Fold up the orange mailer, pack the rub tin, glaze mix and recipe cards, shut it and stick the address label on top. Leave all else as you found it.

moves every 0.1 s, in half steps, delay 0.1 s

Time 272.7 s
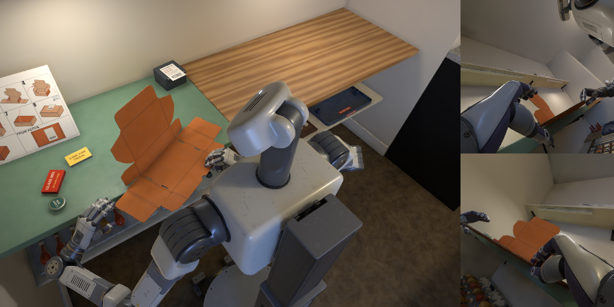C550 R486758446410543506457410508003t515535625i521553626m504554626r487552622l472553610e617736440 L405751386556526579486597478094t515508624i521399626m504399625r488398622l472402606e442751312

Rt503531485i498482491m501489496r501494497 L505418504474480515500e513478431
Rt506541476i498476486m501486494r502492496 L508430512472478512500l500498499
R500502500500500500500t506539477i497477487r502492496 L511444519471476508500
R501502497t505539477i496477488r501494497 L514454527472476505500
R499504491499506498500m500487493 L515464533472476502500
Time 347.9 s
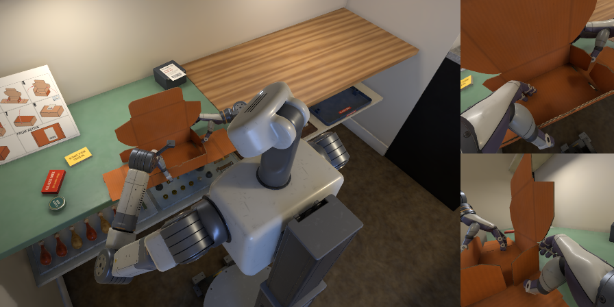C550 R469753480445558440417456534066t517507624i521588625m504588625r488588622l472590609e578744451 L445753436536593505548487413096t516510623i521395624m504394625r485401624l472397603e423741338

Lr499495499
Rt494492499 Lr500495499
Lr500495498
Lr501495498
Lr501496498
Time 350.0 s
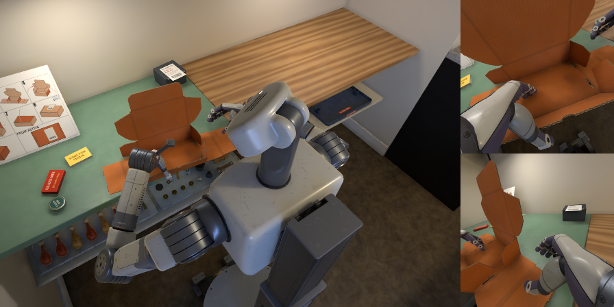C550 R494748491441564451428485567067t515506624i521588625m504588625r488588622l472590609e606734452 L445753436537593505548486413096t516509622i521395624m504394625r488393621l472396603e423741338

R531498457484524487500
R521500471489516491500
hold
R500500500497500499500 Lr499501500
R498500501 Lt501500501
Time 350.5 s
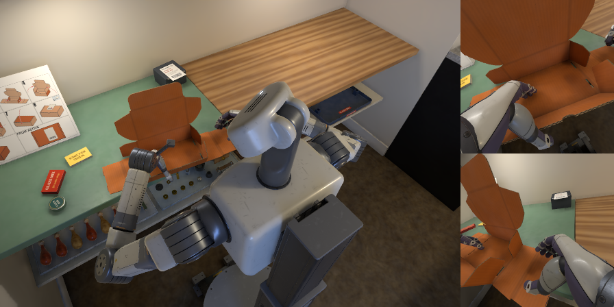C550 R500748483439565454439500579067t515506624i521588625m504588625r488588622l472590609e618728449 L445753436537593505548486413096t515508622i521395624m504394625r488393622l472396603e423741338

hold
Lt501499500
hold
hold
hold
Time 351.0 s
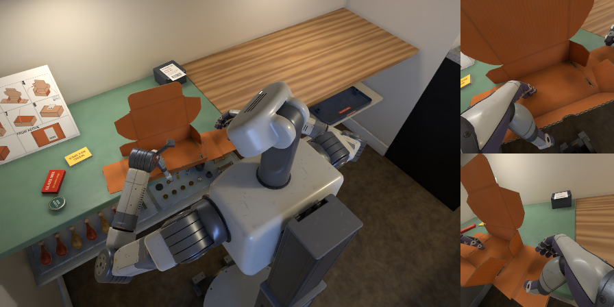C550 R500748483439564453439500579067t515506624i521588625m504588625r488588622l472590609e618728449 L445753436537593505548486413096t516508622i521395624m504394625r487393622l472396603e423741339

hold
Lr500501500
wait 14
Lt499500501
hold
hold
hold
Lr499501501
Lt500498500
Lt500499500
hold
Lt501499500
hold
Lr499500500
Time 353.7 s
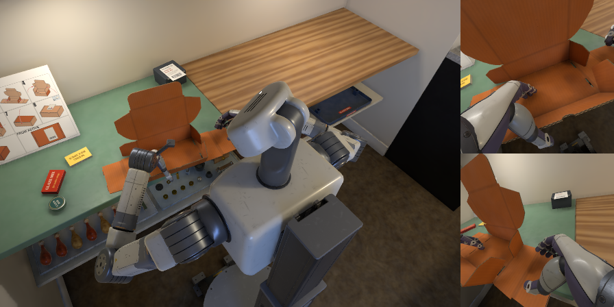C550 R500748483439564453439500579067t515506624i521588625m504588625r488588622l472590609e618728449 L445753436536593505548486413096t516508623i521395624m504394625r487393622l472396603e423741339

hold
hold
Lr500500499
hold
hold
hold
hold
Lr499500501
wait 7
Lt500499501
hold
hold
hold
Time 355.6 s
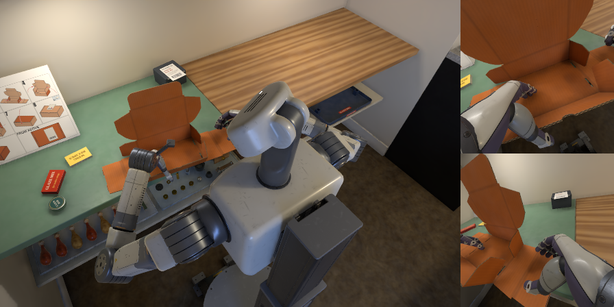C550 R500748483439564453439500579067t515506624i521588625m504588625r488588622l472590609e618728449 L445753436537593505548486413096t516508623i521395624m504394625r487393622l472396603e423741339

Lt499499500
Lr499501500
hold
hold
Lr500502500
hold
hold
Lt501500500
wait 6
Lr500501501
Lt499499500
hold
Lr500500501
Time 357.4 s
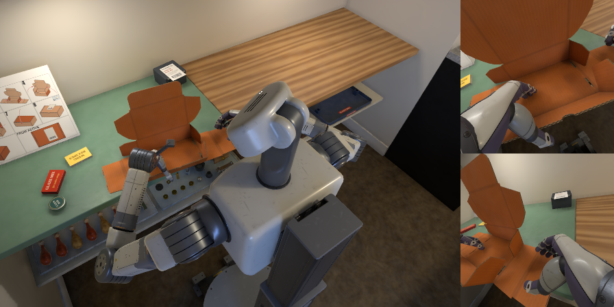C550 R500748483439564453439500579067t515506624i521588625m504588625r488588622l472590609e618728449 L445753436537593505548486413096t516508623i521395624m504394625r488393622l472396603e423741339

hold
Lt498510498r500499499
Lt497519493
Lt498519492r500499498
Lt499512493
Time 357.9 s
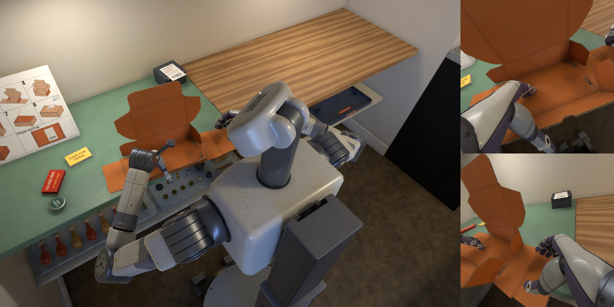C550 R500748483439564453439500579067t515506624i521588625m504588625r488588622l472590609e618728449 L445753436537593505548486413096t513522619i521395624m504394625r488393621l472396603e423741339

Lr499500499
Lt500502499r499500501
hold
Lr500502503
hold
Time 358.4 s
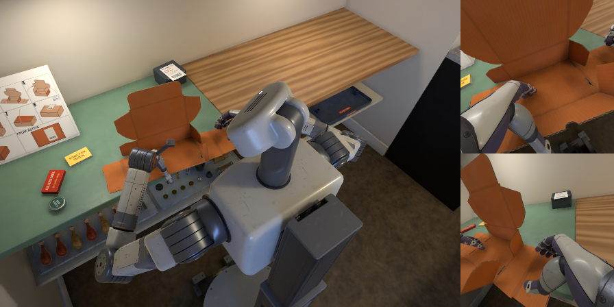C550 R500748483439564453439500579067t515506624i521588625m504588625r488588622l472590609e618728449 L445753436537593505548485413096t513529615i521395624m504394625r487393621l472396603e423741339

Lr500501502
Lr500501500
Lr500500499
Lr500496497
L500502500497502499500r500495496
L500500500492508503500r500496496
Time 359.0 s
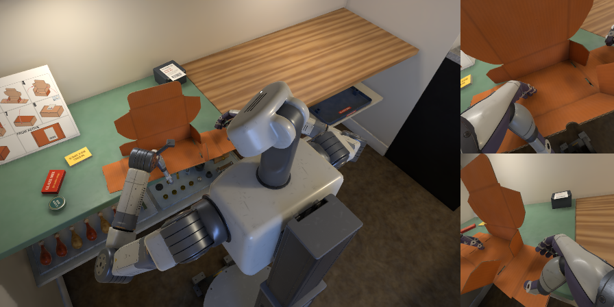C550 R500748483439564453439500579067t515506624i521588625m504588625r488588622l472590609e618728449 L445753436536593505548486413096t513528616i521395624m504394625r487393622l472396603e423741339

L497500499488514508500r500499499
L497502499488514508500r500502502
L497508499492510506500r500503503
L498516501493508505500r500503502
L500520500m499500500
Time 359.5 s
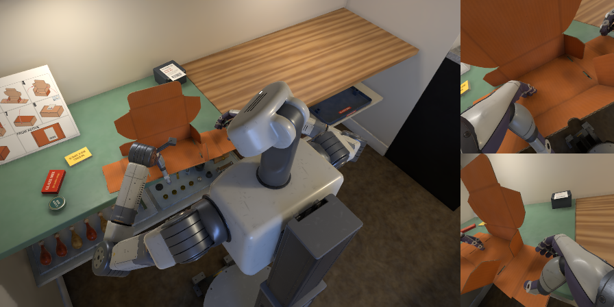C550 R500748483439564453439500579067t515506624i521588625m504588625r488588622l472590609e618728449 L444753436531595495541482410096t513528616i521395624m504394625r488391621l472396603e421738343

Lm498499500r500502501
Lm497498501r500503501
Lm497497501
Lt499502499m496496502r500504502
L499518498m496496501
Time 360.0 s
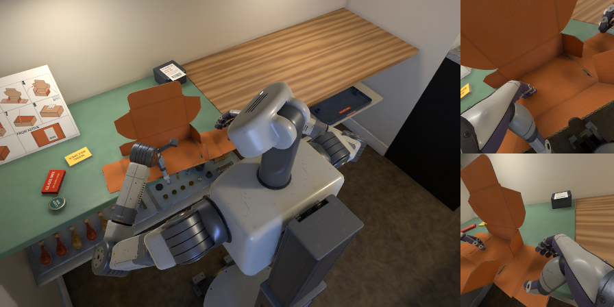C550 R500748482439564453439500579067t515506624i521588625m504588625r488588622l472590609e618728449 L444753436528596495539483410096t513528616i521395624m504395625r487393622l472396603e421738343

L499522498t499502499m496495501
L499526498m497493500r500499499
L499530498
L497532499t499505497m501499499r500498499
L498532501m501498499
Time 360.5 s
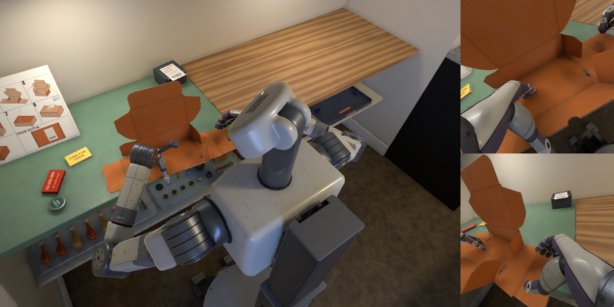C550 R500747482439564453439500579067t515506624i521588625m504588625r488588622l472590609e618728449 L444753435528596496539485409096t513526617i521395624m504394626r488395622l472396603e421738342

R496504505 Lm500498499
Lm499496499r499497500
Lm497495500r497495499
Lt499502498m496494501r496494499
Lt499500500m495496501r495494499
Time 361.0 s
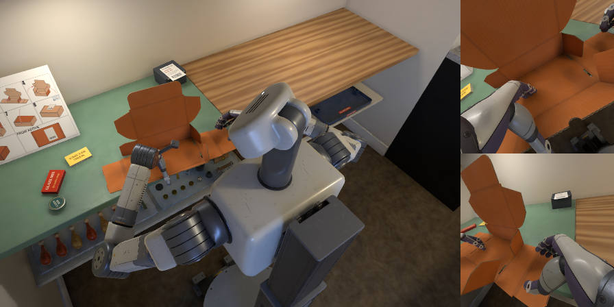C550 R500747482439564453439500579067t515506624i521588625m504588625r488588622l472590609e618728449 L444754435527596496540485410096t513529615i521395624m505394624r488394622l472396603e421738342

Lm496497502r495494499
Lt501500500m496498502
Lm497498502r500501501
Lm498497502r503504501
Lt501500500m499495501r504504501
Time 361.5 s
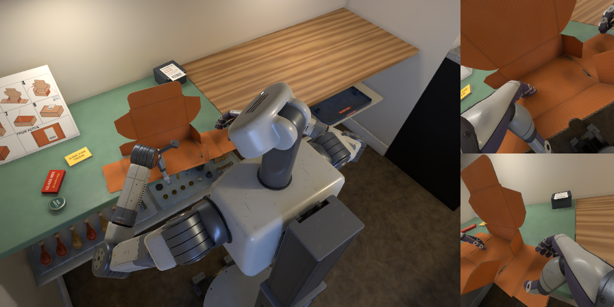C550 R500747482439564453439500579067t515506624i521588625m504588625r488588622l472590609e618728449 L444754436527596497539486409096t514530614i521395624m503396625r484389621l472397603e421738342

hold
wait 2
Lt489500499m500497500r500501500
Lt484499497m499495499
Lt484500496m499493499
Lt485500494m499493499
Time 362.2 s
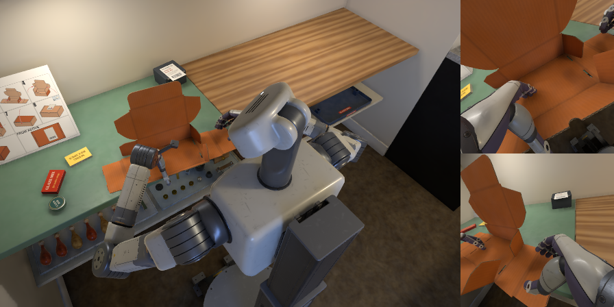C550 R500747482439564453439500579067t515506624i521588625m504588625r488588622l472590609e618728449 L444754436528596497540486409096t509529614i521395624m504395625r488392621l472397603e421738342

Lt496501497m498493500r499504501
Lt507501501m498495501r499506501
hold
Lt518498505m499499502r500502501
Lt517497505m499498502
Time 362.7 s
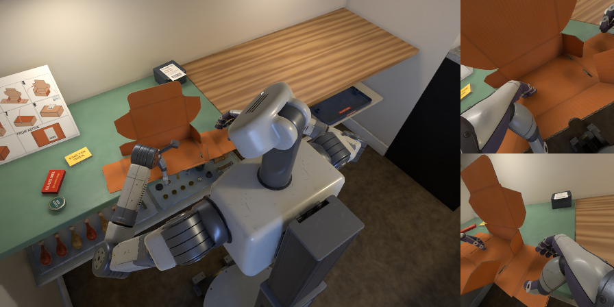C550 R500747482439564453439500579067t515506624i521588625m504588625r488588622l472590609e618728449 L444754436527596497540485409096t505531611i521395624m504395624r488393621l472397603e421738342

Lt516495504r500500502
Lt514497501m498497502r499499501
Lt514503496m497496501r499498501
R497502502501500497500t500507500i500494500m500494500r500494500l500495500 Lt504506496m496495501r498498499
R493484493505504489500t500513500i500488500m500488500r500488500l500488500 Lt492505498m495493500r498496498
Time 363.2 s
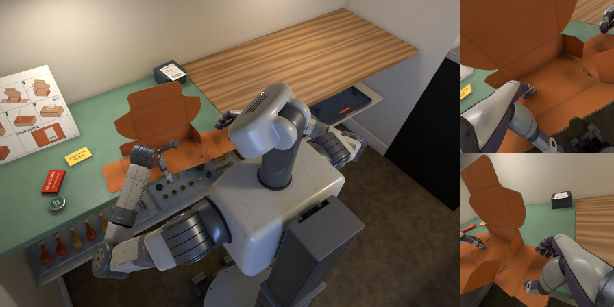C550 R500747482439564453439500579067t515506624i521588625m504588625r488588622l472590609e618728449 L444754436527596497540486409096t530527616i521395624m505396626r488394623l472397603e421738342

R488466482510510479500t500513500i500488500m500488500r500488500l500489500 Lt488502500m495491499r498496497
R486456476512514472500t500501500i500499500m500500501r500495500l500495500 Lt491500500m495489498r500499498
R484452472514514471500t501511499i500495500m500498500r500495500l500496500 Lm496487497r501501500
R473452460515512473500t500502500m500496500 Lm497487497r501502501
R461454447518508476500t500503500l500497500 Lm498488498r501502501
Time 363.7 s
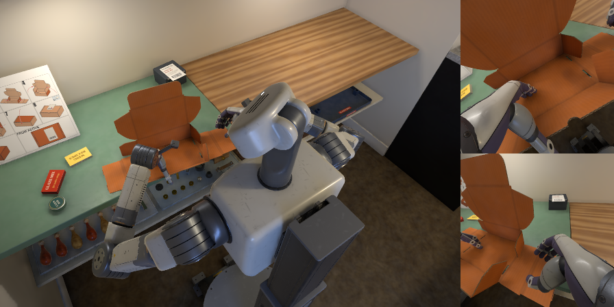C550 R499739477449578465446503584046t515518624i521578625m504578626r488576622l473578609e614726454 L444754436527596497539486409096t520531614i521395624m503394625r486391620l472397603e421738342

R451464432518502483500t500509499i500494499m500496499 Lm499490499r501502501
R443474423515498490500t502526493i500487497m500494498 Lm500492500r501503502
R440478420513496491500t500505499i500496499m500498499 Lm500494501r501505502
R440484420513494494500t499490502i500505501m500501501 Lm499496501r500506503
R445502419513492498500 Lm498496501r499506502
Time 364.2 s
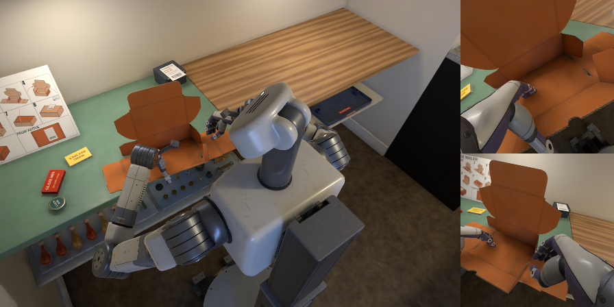C550 R487729458459589479449497586014t516538621i521564623m504569624r488573622l473575609e590731462 L444754436527596497540486409096t519531614i521395624m505395625r488392621l472397603e421738342

R451522417516492502500 Lt497500500m497496501r498506502
R460542421513492505500 Lt493499500m496494501r497505501
R468556428513494508500e484538462 Lt493499500r497504501
R471560447515494511500e505532465 Lm496492500r497503500
R473556468518496512500e515528468 Lt498500500m497490499r498502499
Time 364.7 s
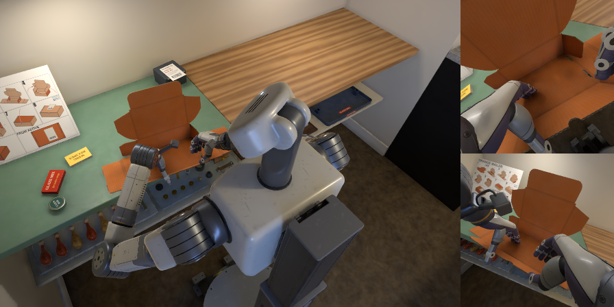C550 R476736437458590489444484581035t515522624i521572625m504572625r488573622l473575609e574739456 L444754436527596497540486409096t515531614i521395624m504396626r487395622l472397603e421738342

R478550496522498511500e524518479 Lm498489499r499500499
R483542514522500511500 Lt499499500m499488498r501497499
R487536523522500511500 Lt482497498m501499500r503496500
R490530521520500511500 Lt479496498m501498501r504497500
R493520514 Lt485498498r504498501
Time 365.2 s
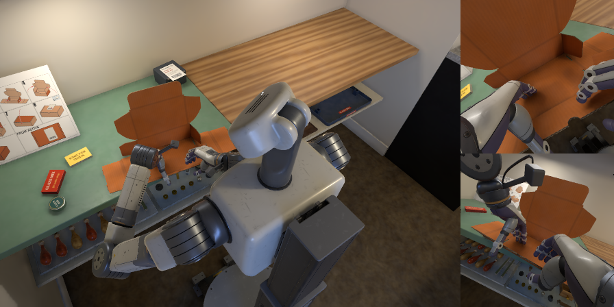C550 R471747435448585506446462575035t515522624i521572625m504572625r488573622l473575609e579744450 L444754436527596497540486409096t509530613i521395624m504394625r487394621l472397603e421738342

R494510509503500501500 Lt490499498m499498502r504498501
Lt491498498m498498502r501500501
R495502503 Lm497499502r498501500
Lt491496498m497499502r497501499
Rt500506500i500496500m500495500r500495500l500495500
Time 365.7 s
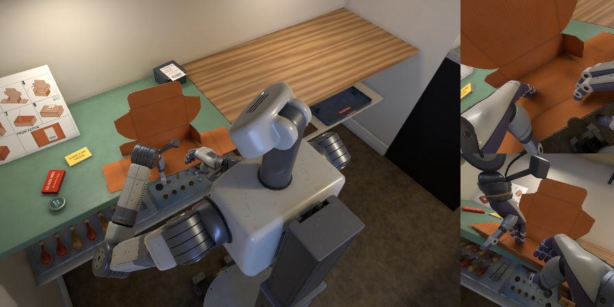C550 R470749436446584510446457573035t515522624i521572625m504572625r488573622l473575609e581744450 L444754436527596497541485410096t496531610i521395624m504394625r490392622l472397603e421738342

hold
Ri500496500m500495500r500495500l500495500
Rt500505500i500496500m500495500r500494500l500495500
Rt500504500i500496500m500495500r500495500l500495500
Rt500504500i500496500m500495500r500494500l500495500
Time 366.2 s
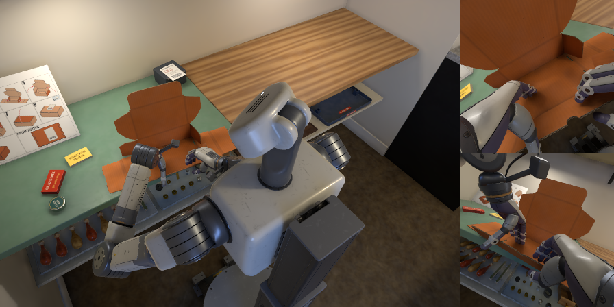C550 R470749436446584510446457573024t515528624i521567625m504566625r488566622l473569609e581744450 L444753436527596497540485410096t492527610i521395624m504394625r488393621l472397603e421738342

Rt500504500i500495500m500495500r500494500l500495500
Rt500504500i500495500m500495500r500494500l500495500
Rt500504500i500495500m500495500r500494500l500495500
Rt500504500i500495500m500495500r500494500l500495500
Rt500505500i500495500m500500499r500494500l500495500
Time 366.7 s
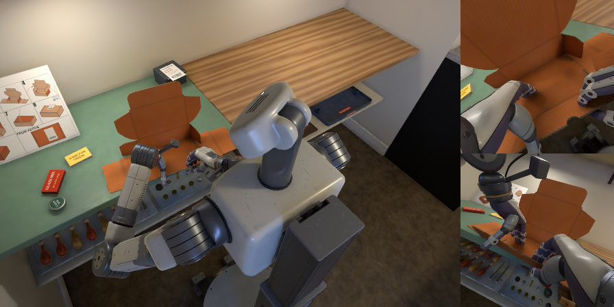C550 R470749436446584510446457573010t515534624i521560625m504558626r487557622l472560609e581744450 L444753436527596497540485410096t492527610i521395624m504394625r488393621l472397603e421738342

Rt500505500i500495500m500501499r500500499l500494500
R496504505496500498500t500505500i501500500
R493500512484500491500t500502500i500498499m500500501r500498499
R489496520474500486500t501513495i500491497m500496499r500498499
R485494525468500485500t503528485i499482493m500492496r501496498
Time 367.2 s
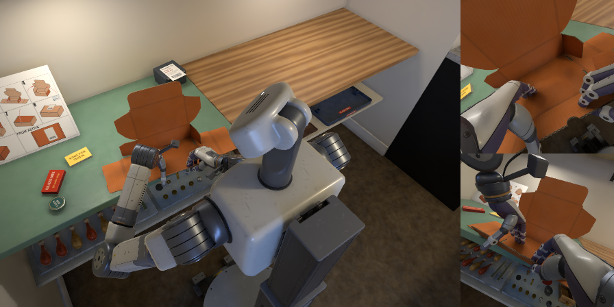C550 R470749437448585506445461574003t515540625i521557626m504558625r487555622l472553609e580743451 L444754436527596497540486410096t492527610i521395624m504394626r488393621l472397603e421738342

R485492527467500484500t506540474i498477489m501489494r501494498e474476530
R485494527466500482500t506538475r501495498 Lt514503504m500497499
R485496525466500482500t505538476i497477488 Lm500495499
R485500525466500482500i497476488m500491496r501495498 Lt515503503m500493499
R485502525466500482500 Lt506502500m499491499r499501501
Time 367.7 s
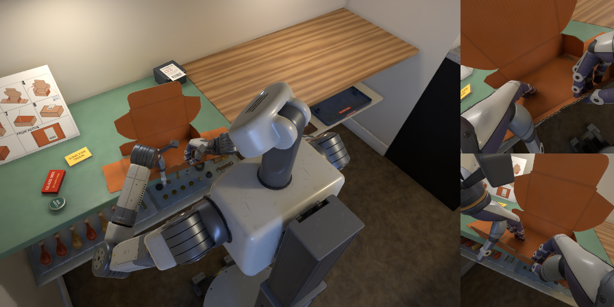C550 R468746441461590480442493581000t516542623i522555625m505555624r488553621l472553609e574738457 L444754436527596497540486409096t500528613i521395624m505396624r488393621l472397603e421738342

R485504525467500484500 Lt502501500m498492500r497502501
R489506522471500486500 Lm497494501r497504502
R491506516482500491500 Lm497496502r496505503
Lm497497502r496507503
Lr496507502
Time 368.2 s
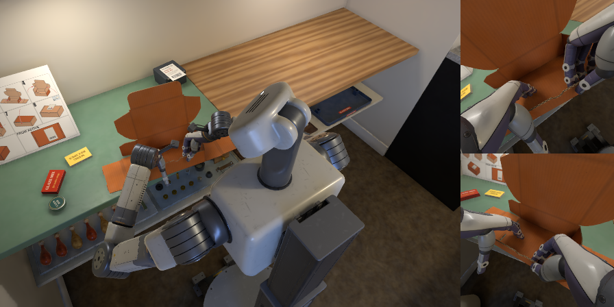C550 R466746445472586457443520580000t516542623i521555625m505555624r488553621l472553609e568735460 L444754436527596497540486409096t506528615i521395624m504395625r488392622l472397603e421738342

Lm498494501r497507501
Lm499495500r498504501
L499524496t500501500m500498500r500501500l500499500
L499518496t500501500i500499500r501498500
L499508498489500491500t500501499
L500500500
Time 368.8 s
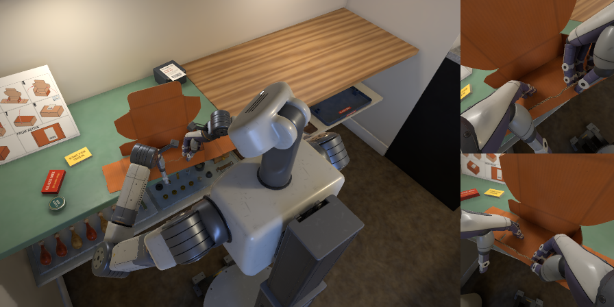C550 R466746445472586457443521579000t516542623i521555625m505554624r488553621l472553609e568735460 L444753436528596496539485409096t507522618i521394624m504394625r487393622l472396602e421738342

R500506500500496500500 L500492500
R502504496500494500500 L500484500495498493500
R505504494500492500500 L502484496499494496500t502497502i500497499r500501500l500499500
R509506492502490499500 L507492493502492496500t505492505i500498499
R512506492501490497500 L509498489501490497500t506490506i500499500m501500500
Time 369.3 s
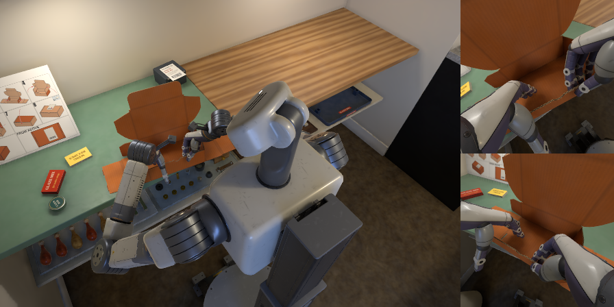C550 R466746445473586456439521577000t516542623i521555625m505554624r488552621l472553609e569735460 L445750435532595494541481411096t508525616i521394624m503394626r487393622l472395602e421737344

R510506493499490498500 L509498489501490497500t505490505r501500499
R508506494499490498500 L509500492501490497500t504493503
R509506492499490498500e510492508 L507502493501490497500
R507506493499490498500e509494506 L507500493501492497500t502498501i500501500
R507506493499492498500e507498503 L507500493502494499500
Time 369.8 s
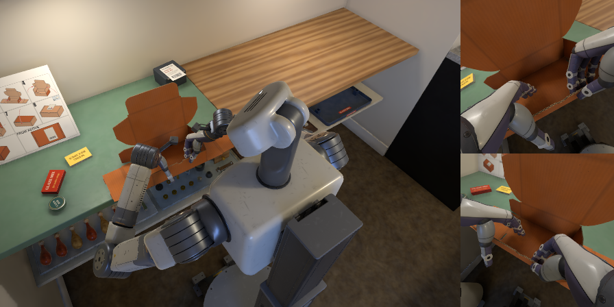C550 R469746443478586454433521571000t516542623i521555625m505555624r488553621l472553609e572734461 L447750432535594498548480415096t514513622i521394624m504394626r488393621l472397603e422739342

Rt505537477i498476487m500492496 L504500495500496500500
Lt500499500
hold
hold
hold
